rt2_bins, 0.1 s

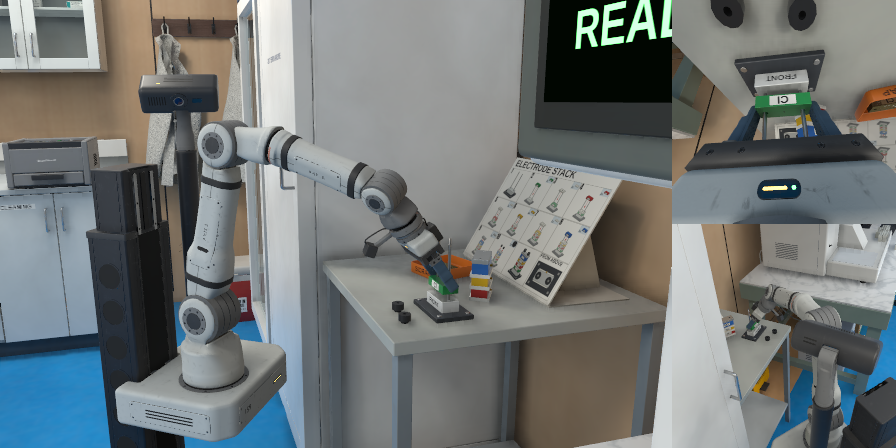R 598 22 69, 47 31 -83, -55 83 0, 71. Base. Camera 776 -1106 430, -33 92 -21, 94 34 -2

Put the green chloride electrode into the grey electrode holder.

0 128 128 124 128 128 128 112 128 128 128
